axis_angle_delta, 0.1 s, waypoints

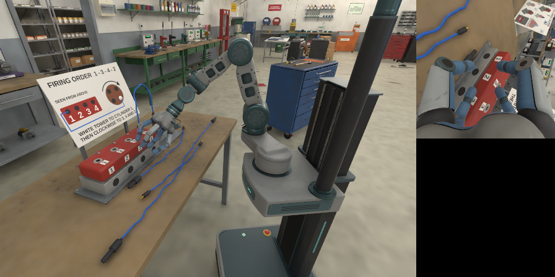R 567 -102 168, 65 38 -66, 76 -43 50, 68, tips 0 -43 157, 43 0 157, 0 43 157, -43 0 157. Base. Camera 393 672 617, -9 -87 -49, -99 10 0

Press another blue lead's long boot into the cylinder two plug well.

position: 1.1 6.9 -1.2; rotation: -0.51 -0.08 0.86 23.3; gripper: 6.7; thumb: 0.0 -0.1 0.0; index: 0.1 0.0 0.0; middle: 0.0 0.0 0.0; ring: -0.1 0.0 0.0
